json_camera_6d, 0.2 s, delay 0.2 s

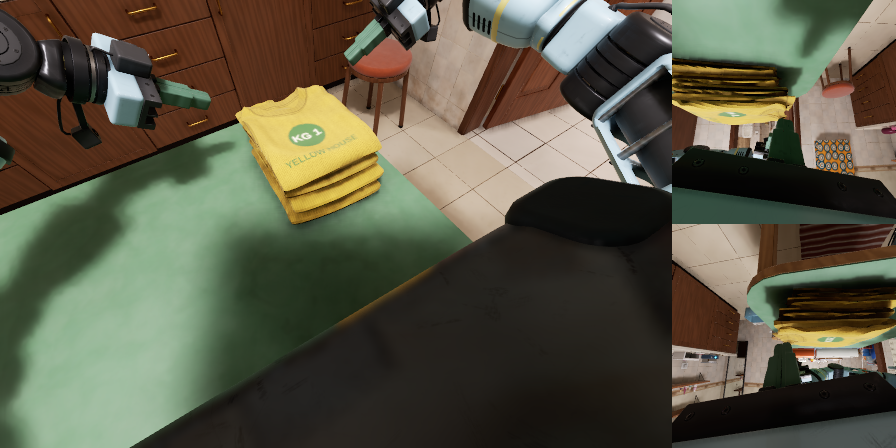R 31 -305 502, -75 56 34, 49 83 -28, 0. L -212 -193 432, 63 -12 77, -49 -83 27, 0. Base. Head -30 58. Camera 395, 0 -53 -85
{"right": {"position": [0.031, -0.305, 0.502], "rotation": [0.442, 0.043, 0.896, 0.488, 0.827, -0.281], "gripper": 0.000}, "left": {"position": [-0.212, -0.193, 0.432], "rotation": [-0.606, 0.548, 0.577, -0.489, -0.828, 0.274], "gripper": 0.000}, "base": [0.000, 0.000, 0.000], "head": [-0.524, 1.011]}

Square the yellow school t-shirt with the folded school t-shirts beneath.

{"right": {"position": [0.021, -0.307, 0.527], "rotation": [0.442, 0.043, 0.896, 0.488, 0.827, -0.281], "gripper": 0.005}, "left": {"position": [-0.220, -0.195, 0.458], "rotation": [-0.606, 0.548, 0.576, -0.489, -0.828, 0.274], "gripper": 0.003}, "base": [0.000, 0.000, 0.000], "head": [-0.521, 1.011]}
